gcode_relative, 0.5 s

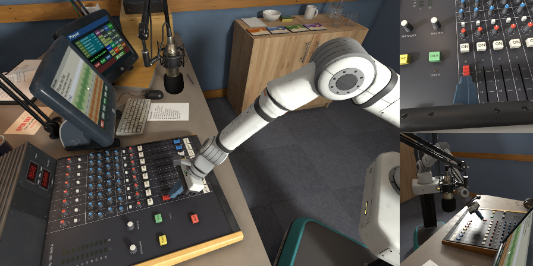R 697 341 804, 40 50 -77, 78 -62 0, 0. Camera 407 627 1483, 38 -60 -70, -84 -54 0

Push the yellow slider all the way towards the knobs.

G91 G1 X-8.5 Y-51.0 Z16.1 A0.0 B0.0 C0.0 S1.9
